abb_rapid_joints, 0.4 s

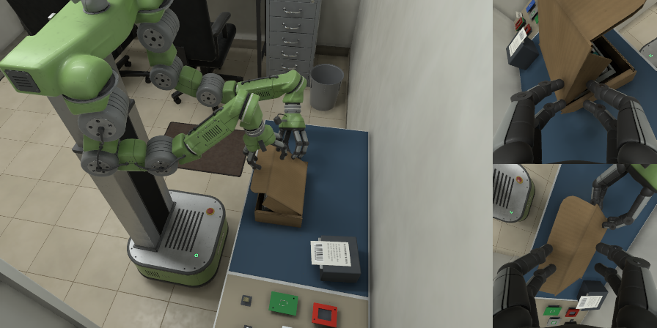R joints -18 -22 87 64 66 -151 55, 487 -53 200, 24 13 -96, 86 44 27, 65, tips 19 -41 146, 18 40 146, -18 40 147, -18 -40 147. L joints 4 -4 56 54 87 -122 12, 554 53 101, 11 -70 -71, -78 39 -50, 32, tips 18 24 146, 18 -24 146, -18 -22 146, -18 22 146. Torso joints 685. Base. Camera 607 -770 1091, -16 60 -79, 98 21 -5
T_ROB_R: MoveAbsJ [-17.9,-22.2,87.4,64.1,65.5,-150.9,54.8], vmax, fine, tool0;
T_ROB_R: g_MoveTo 64.9;
T_ROB_R: Set_thumb [18.5,-40.8,146.1];
T_ROB_R: Set_index [18.4,40.1,146.4];
T_ROB_R: Set_middle [-18.4,40.3,146.7];
T_ROB_R: Set_ring [-18.4,-39.8,146.6];
T_ROB_L: MoveAbsJ [3.9,-3.9,55.9,54.4,87.2,-121.5,12.0], vmax, fine, tool0;
T_ROB_L: g_MoveTo 32.3;
T_ROB_L: Set_thumb [18.1,24.2,145.9];
T_ROB_L: Set_index [18.4,-24.1,145.8];
T_ROB_L: Set_middle [-18.4,-21.8,146.0];
T_ROB_L: Set_ring [-18.4,21.6,146.0];
Set_torso [684.8];
Set_base [0.0,0.0,0.0];

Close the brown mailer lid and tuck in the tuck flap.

T_ROB_R: MoveAbsJ [-22.1,-17.7,82.8,58.9,60.5,-147.9,56.9], vmax, fine, tool0;
T_ROB_R: Set_thumb [18.5,-41.4,146.1];
T_ROB_R: Set_index [18.4,40.5,146.3];
T_ROB_R: Set_middle [-18.4,41.1,146.7];
T_ROB_R: Set_ring [-18.4,-39.4,146.6];
T_ROB_L: MoveAbsJ [4.4,-3.6,56.0,54.1,87.6,-122.1,11.9], vmax, fine, tool0;
T_ROB_L: g_MoveTo 19.7;
T_ROB_L: Set_thumb [18.1,19.2,144.9];
T_ROB_L: Set_index [18.4,-16.1,143.8];
T_ROB_L: Set_middle [-18.4,-14.3,144.0];
T_ROB_L: Set_ring [-18.4,14.5,144.0];
Set_base [-0.1,0.1,0.0];
